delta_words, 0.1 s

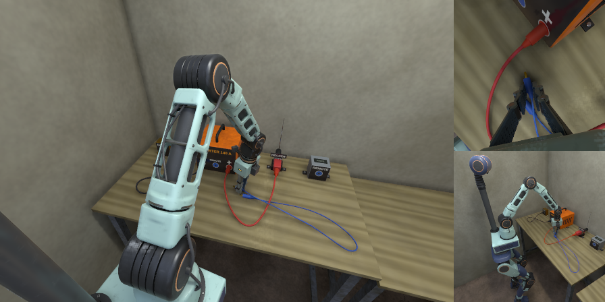R 56 674 632, -12 99 9, 62 0 78, 16. Base. Camera 700, -1 60 80, 100 1 0

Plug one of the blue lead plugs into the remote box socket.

R right 1 up 9 tipaway 0 close 16 B500500500
